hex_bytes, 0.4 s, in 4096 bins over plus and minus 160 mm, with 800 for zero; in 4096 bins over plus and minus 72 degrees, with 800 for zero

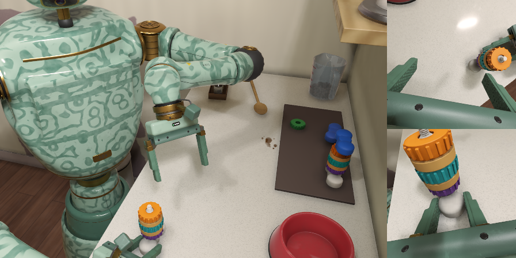R -103 649 465, 43 42 80, 88 0 -47, 39. L -28 522 583, 19 90 -40, -88 -2 -47, 110. Base. Camera 667, 0 58 82, 100 0 0

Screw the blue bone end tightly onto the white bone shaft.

800800800800800800FFF7B22FB8319B0791433002800800800
